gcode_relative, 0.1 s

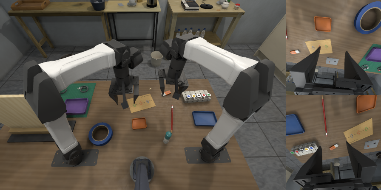R 300 -145 152, 8 3 -100, -1 100 3, 75. L 261 71 146, 4 -2 -100, 2 100 -1, 75. Camera -85 -2 639, 62 -1 -79, -2 -100 0

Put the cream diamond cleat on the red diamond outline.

T1 G91 G1 X12.7 Y6.6 Z-0.5 A0.0 B-0.9 C-1.5 S68.4
T2 G91 G1 X4.4 Y18.6 Z1.0 A0.2 B0.1 C0.7 S75.0
